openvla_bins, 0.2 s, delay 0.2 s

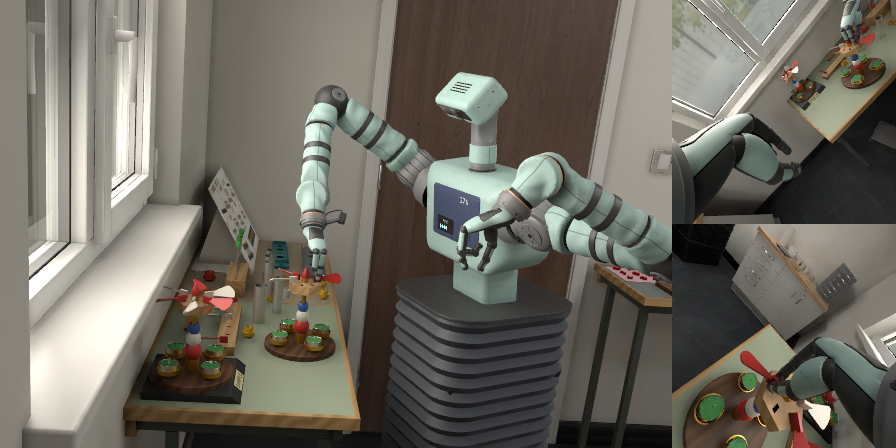R -44 123 1655, -8 98 19, 12 20 -97, 0, tips 13 33 105, 14 46 106, 5 38 54. L 251 74 1278, -10 97 23, 100 9 4, 7, tips 13 -25 105, 13 -54 106, 5 -37 62. Base. Camera 689, 9 -97 -23

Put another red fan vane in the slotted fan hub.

128 129 125 124 154 135 0 128 128 128 128 128 128 128 128 128 128 128 128 128 128 128 22 128 128 128 128 128 128 128 128 128 128 128 128
